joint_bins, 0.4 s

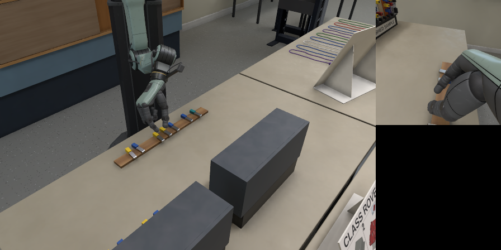R joints -20 0 121 -30 -85 80, 587 84 77, 41 26 -87, 54 -84 0, 8, tips 20 37 149, 21 75 150, 8 52 89, -14 49 80. Torso joints 617. Base. Camera 1484 90 754, -79 9 -60, 11 99 0

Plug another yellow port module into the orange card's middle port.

135 99 146 130 141 132 16 128 128 128 128 128 128 128 128 128 128 128 128 128 128 128 128
